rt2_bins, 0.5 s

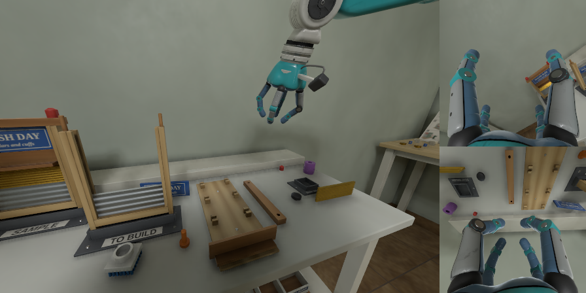R 400 -396 281, 34 -9 -94, 85 45 26, 39, tips 0 -26 123, 26 0 123, 0 26 123, -26 0 123. L 388 323 533, 93 -36 -7, -36 -93 8, 126, tips 0 73 123, 73 0 123, 0 -73 123, -73 0 123. Base. Head -34 17. Camera 153 -53 318, 79 -54 -30, -57 -82 0

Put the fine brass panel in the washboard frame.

0 97 48 88 140 178 128 175 128 128 128 128 128 128 128 128 128 128 128 128 128 128 128 128 128 128 0 128 128 128 128 128 128 128 128 128 128 128 128 128 128 128 128 128
